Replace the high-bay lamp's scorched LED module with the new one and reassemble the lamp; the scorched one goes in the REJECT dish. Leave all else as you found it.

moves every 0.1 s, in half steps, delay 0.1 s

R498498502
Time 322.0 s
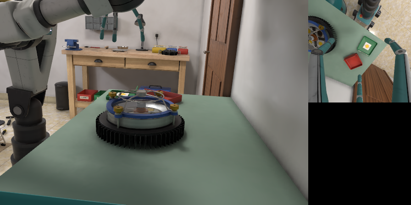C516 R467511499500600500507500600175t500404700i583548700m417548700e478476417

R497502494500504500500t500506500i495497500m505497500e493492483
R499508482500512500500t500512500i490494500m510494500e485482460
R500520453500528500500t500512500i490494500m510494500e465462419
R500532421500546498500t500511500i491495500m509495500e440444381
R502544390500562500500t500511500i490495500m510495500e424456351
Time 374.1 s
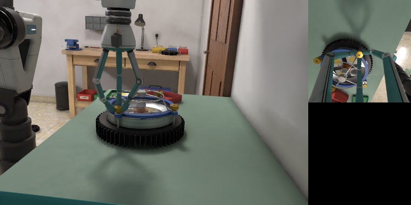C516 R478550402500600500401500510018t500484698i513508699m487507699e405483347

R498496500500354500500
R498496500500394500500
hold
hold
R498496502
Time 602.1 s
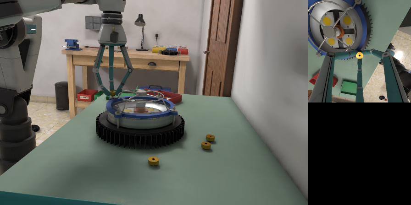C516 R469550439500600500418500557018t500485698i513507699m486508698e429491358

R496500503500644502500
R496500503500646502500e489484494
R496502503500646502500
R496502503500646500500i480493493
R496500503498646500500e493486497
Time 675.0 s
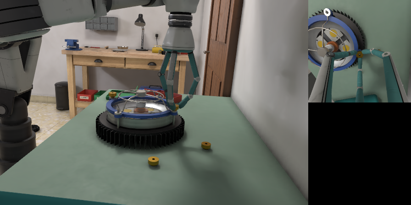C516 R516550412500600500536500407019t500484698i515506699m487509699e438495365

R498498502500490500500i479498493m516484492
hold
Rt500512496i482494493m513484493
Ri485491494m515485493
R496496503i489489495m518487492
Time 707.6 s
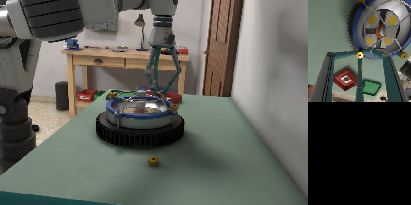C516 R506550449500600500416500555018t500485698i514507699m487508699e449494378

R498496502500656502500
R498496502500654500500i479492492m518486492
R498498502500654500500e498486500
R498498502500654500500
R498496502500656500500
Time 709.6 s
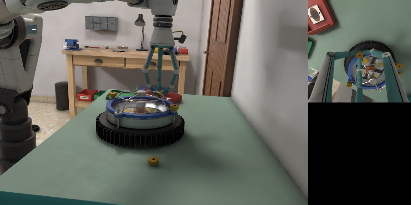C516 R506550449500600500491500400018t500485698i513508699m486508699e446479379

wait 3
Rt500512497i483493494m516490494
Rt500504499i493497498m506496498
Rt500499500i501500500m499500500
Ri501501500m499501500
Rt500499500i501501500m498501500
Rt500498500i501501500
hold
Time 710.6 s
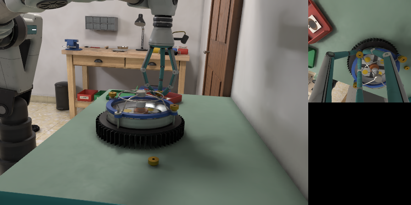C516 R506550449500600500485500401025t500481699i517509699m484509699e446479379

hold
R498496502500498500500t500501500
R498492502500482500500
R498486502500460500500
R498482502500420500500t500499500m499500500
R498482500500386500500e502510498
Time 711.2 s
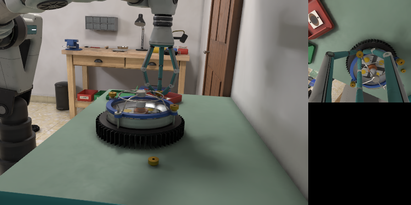C516 R506549449500600500505500400025t500482699i517509699m483509699e447480379

R498486500500360500500m499501500e504514499
R498490502500350498500t500499500i501501500e504518497
R498494502500346498500t500499500e506526497
R498496502500346498500t500499500
R498498502500346500500e503524495
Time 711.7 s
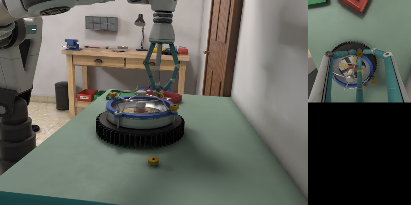C516 R506547449500600500589500454028t500480699i518510699m482510699e447483378

R498498502500346500500t500499500
R498498502500346500500
R498498502500346500500e504522497
R498496502500344500500
R498498502500344500500e504514501
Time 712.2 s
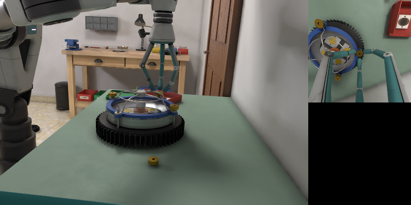C516 R506547449500600500581500559028t500479699i518510699m482510699e448487378

R498496502500344498500
R496498503500346498500
R496498501500346498500
R498498502500346500500e502518498
R498498502500346500500
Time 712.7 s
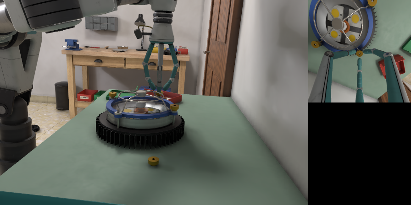C516 R506547449500600501483499599028t500479699i518510699m482510699e449491378

R498498502500346498500
R498498502500346498500e502516500
R498498502500346498500
R498500502500344498500
R496506503500344498500e502522498
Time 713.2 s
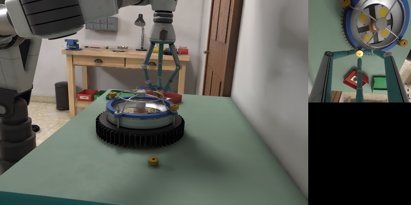C516 R506547449500600500402500518028t500479699i518510699m482510699e450494379

R498512502500344500500
R498516502500352500500t500501500i498499500m501499500
R498512502500390500500t500504500i496498500m504498500e500514498
R498506502500438498500i496498500e497506496
Rt500504500i500499500m504498500
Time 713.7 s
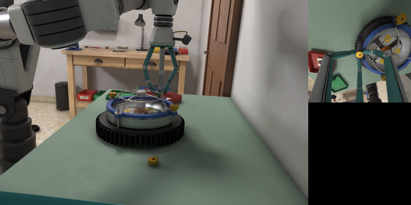C516 R506550449499600500419500442023t500482699i515509700m485509699e450497379

Rt500504500i501500500m500501500
Rt500502499i495496498m504498498
Rt500507497i487492495m512493495
R496498501t500510496i484491494m516491494
hold
Ri486493495
Rt500510497i485493495m515491495
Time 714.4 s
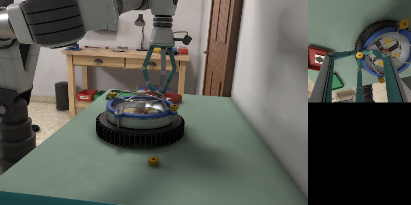C516 R506550449500600500420500440019t500484698i514507699m486507699e450497378

hold
Rt500511497i484493495m516491494
Ri484493494
Rt500512496m517490493
R496498503500520500500i483493494
R496498503500564500500i482493494m518490493
R496498503500606500500t500513496i482493493m518489493
R496498503500630500500t500514495i480492492m519488492e497494496
R498498502500638502500i479492492m520488492
R498496502500642502500e498486498
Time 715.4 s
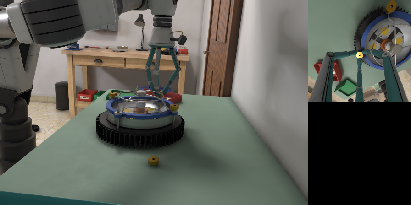C516 R506550449500600500400500493018t500485698i514507699m486507699e450496378

R498498502500642502500i479494493m520487492
R496498503498644500500
R496498503498642500500e498490498
R499498504498642500500
R499496504500642500500
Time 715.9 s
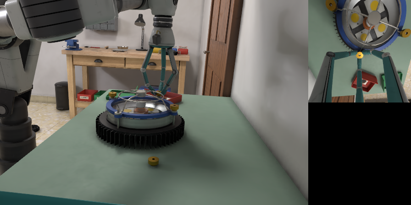C516 R506550449500600500450500587018t500485698i513507699m486507699e450494378

R498498502500644500500e495488497
R498498502500644500500
R498498502500644500500
R498498502500642500500e495486497
R498498502500642500500
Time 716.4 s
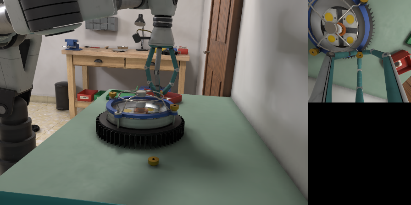C516 R506550449500600500540500592018t500485698i513507699m486508699e449491378

R498498502500642500500
R498498502500642500500e496484499
R498498502500642500500
R498498502500642502500
R498498502500644502500i478493492m520485491
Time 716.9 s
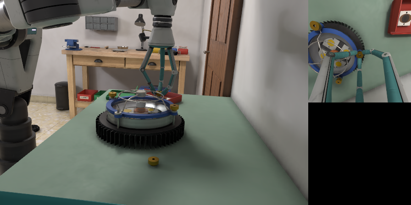C516 R506550449500600500600500505018t500485698i514507699m486508699e448488378

R498498502500644500500e496486499
R498498502500644500500
R498498502500642500500
R498498500500622500500t500513496i478495492m519485491
R498498500500580500500
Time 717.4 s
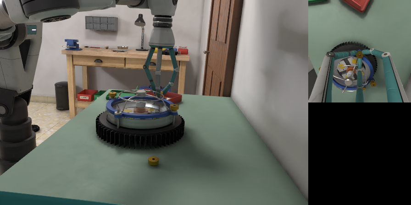C516 R506550449500600500557500418018t500485698i514507699m487508699e448485378

hold
R498498502500490500500i477497492m517483492
hold
Ri476498492m516482492
hold
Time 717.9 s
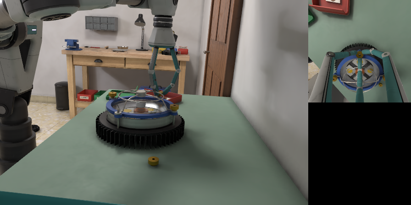C516 R506550449500600500552500414018t500485698i514507699m486508699e448485378

hold
Rt500509497i484497495m513489494
R496498501502500498500t500503500i496499499m504497499
Rt500499500i501500500m499500500
Rt500499500i501501500m499501500
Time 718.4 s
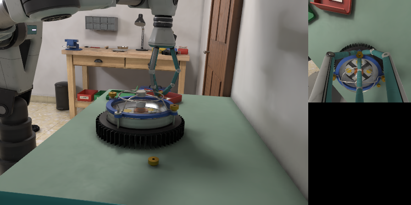C516 R506550449500600500552500415020t500484699i514508699m486508699e447485378

R498498502500500500500t500498500i501501500m498501500
Rt500499500m497501500
hold
Rm497501500
R496488501500498500500t500501499m497501500
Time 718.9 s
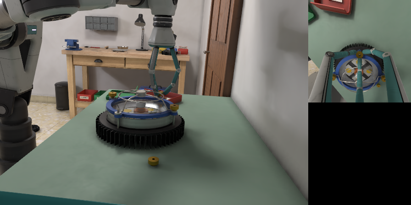C516 R506550449500600500552500415023t500482699i516508700m485509699e448485378

R496470501500494500500m496501500
R497446486500478500500t500498500i502502500m494502501
R497424460500454498500i503502499
R494428424500436498500t500496501i503502500m498501500e462488458
R491452384500424498500t500497501m500501500e443504435
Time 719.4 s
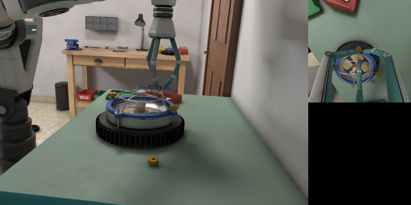C516 R506540443501600500569500427030t500480698i519510699m480511699e445482376

R490480357500422500500t500497501i501501500e433522423
R492494343500422500500i501501500e429532421
R491500339498424500500e428532428
R491502341498424500500e429530436
R489500341498424500500e431524443
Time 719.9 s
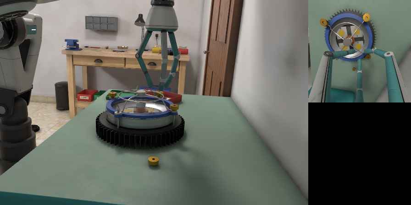C516 R504538408500600501598500480033t500477699i520511699m480512699e430487360

R490500343498422500500
R490512345498418500500
R492536355498412498500
R493570381498410498500
R494602420498414498500
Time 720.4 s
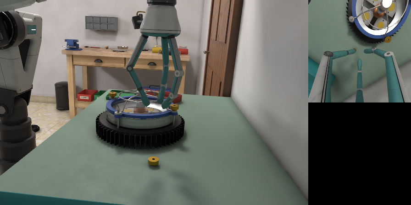C516 R503546378500600501592499539033t500477699i520511699m480512699e417493351

R494608458498426500500
R497592486498446500500e486532490
R500560498498466498500e493516495
R499530504
hold
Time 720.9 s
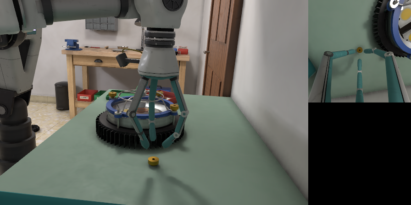C516 R502561374500600500576500565033t500477699i520511699m480512699e414499349

R498500502500498500500
hold
hold
hold
R497510505
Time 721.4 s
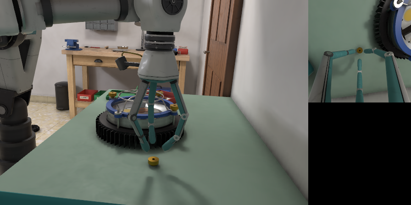C516 R502561374500600500575500566033t500477699i520511699m480512699e414499349

R497524505
R497538505
R496542503
R496538503
R496528503
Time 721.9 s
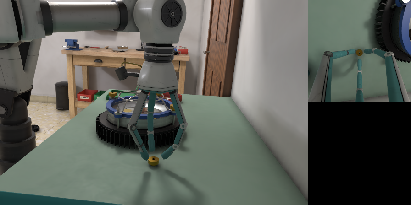C516 R502569375500600500575500566033t500477699i520511699m480512699e414502348

hold
R498506502
hold
Rt500502500i498499500m502499500
Rt500505500i493496500m507496500
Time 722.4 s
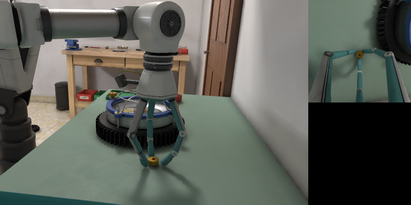C516 R502571375500600500575500566032t500478699i520511699m480511699e413502348

Ri496498500m504498500
Rt500505500i496498500m504498500
Rt500505500i496498500m504498500
Rt500503499i496498499m504497499
Rt500508496i488493495m512493495
Rt500514494i481489491m519488491
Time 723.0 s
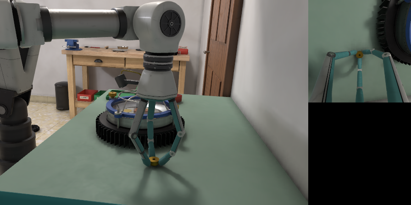C516 R502571375500600500575500566021t500483699i514509700m486509700e413502348

Rt500515494i480488491m520488491
Rt500514495i481490492m520488491
Rt500514496
hold
Rm521488491
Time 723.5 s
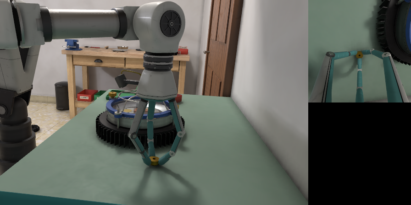C516 R502571375500600500575500566018t500485698i513507698m486508699e413502348

hold
hold
R498478502498492498500
R496458503498478498500
R496432503500444498500
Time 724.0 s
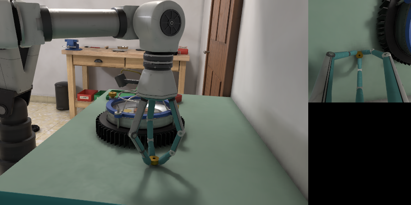C516 R502567375501600500570500571018t500485698i513507698m486508699e413502348

R497416505500408500500e507476505
R493410507500380500500e507472505
R488410514498368500500e503472504
R478422524498364500500e500480502
R472432534498362500500t500513496i481491493e498484500
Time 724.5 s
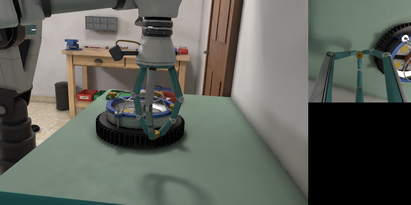C516 R500550377501600500492500600018t500485698i513507698m486508699e414497349

R462444546498362500500e496490499
R453454553498362500500e489492496
R444466563498362500500e487496494
R438474570500362500500e480498491
R434482575500362502500e484502493
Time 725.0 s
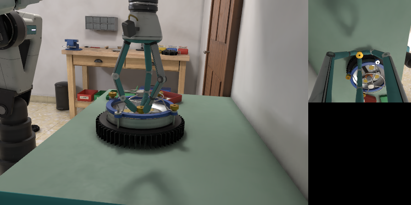C516 R491543387501600499417501556018t500485698i513507699m486508699e411495348

R435484577500362502500e484500493
R438492572498362502500
R447502565500366500500i480492493m521487491
R462518546500388500500
R476530527500414502500
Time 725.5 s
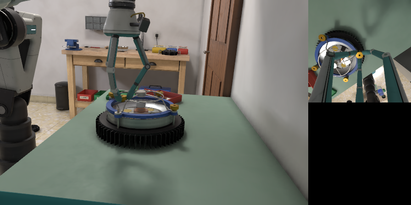C516 R480543401501600500407500464018t500485698i513508699m486508699e410495347

R490526510500450502500
R495514505
hold
hold
hold
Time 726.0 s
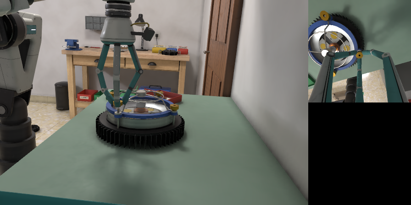C516 R478546402500600500417500444018t500485698i512508699m486508699e409497347

hold
R500500502m522489491
R500504502
R500508502500498498500
R500510502
R498512502
R498512502500500500500
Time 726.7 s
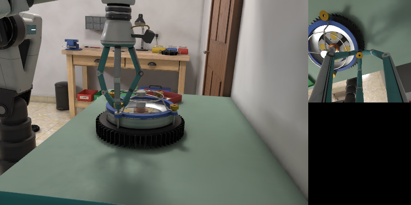C516 R479549402501600500417500444018t500485698i513508699m486508699e409498347

R498510502
hold
hold
R498502502500546500500e493498497
R498502502500594500500
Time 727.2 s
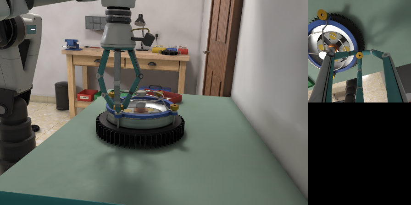C516 R479549402500600500411500454018t500485698i513508699m486509699e409498347

R496502503500632500500
R496502503502644500500e491496497
R496502503502646500500
R496502503502648500500
R496502503500648500500
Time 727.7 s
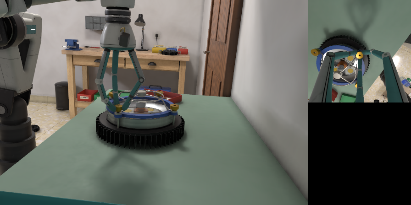C516 R479549402501600500414500551018t500485698i513507699m487509699e408497346

R496502503500648500500e493498497
R497502505500648500500t499512497i479492492m521487491
R497502505502648502500
R497502505502648502500e496496499
R499502504502646502500
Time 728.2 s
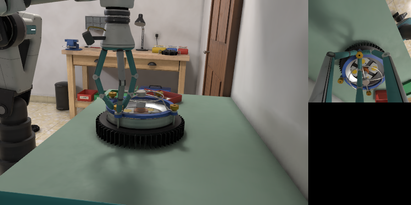C516 R478550402501600500491500600018t500484699i513507699m486508699e408496346

R499502504500646500500
R499502504500648500500e496494499
R499502504500648500500
R499502504502648500500
R498502502502648500500
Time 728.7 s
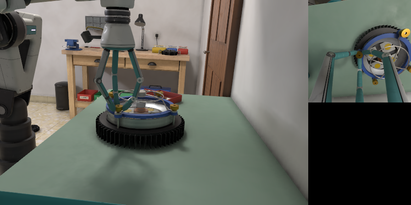C516 R479550403501600500587499549018t500484699i513507698m486508699e408495346

R498502502502648500500e496494501
R498502502502648502500
R501502504502648502500
R500502502502648500500
R500502502500648500500
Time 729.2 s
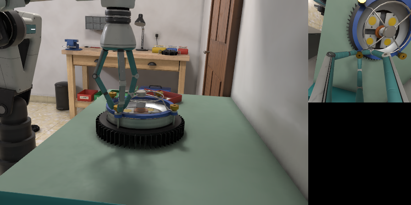C516 R479550403501600500586500449018t500484699i513507698m486508699e408494347

R498502502500648500500e496494499
R498502502502646500500t499513496i480493493
R498502502502646500500
R498502502502640500500
R498502502500602500500
